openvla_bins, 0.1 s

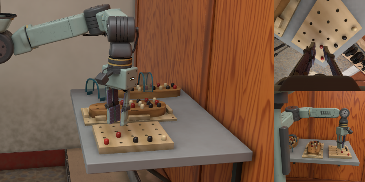R -50 74 1110, -4 96 29, 79 20 -58, 24. Camera 465, 3 -96 -29

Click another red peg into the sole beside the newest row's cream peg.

128 131 127 128 128 128 51
